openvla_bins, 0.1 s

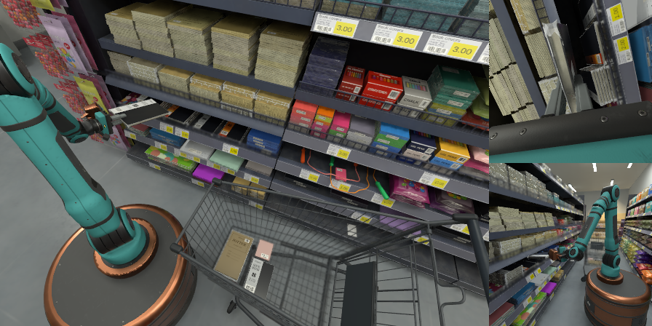R -624 -233 1152, 62 -42 66, -20 73 65, 14. Base. Camera 1497, 4 -64 -76

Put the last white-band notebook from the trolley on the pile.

115 131 140 133 125 117 1 128 128 128
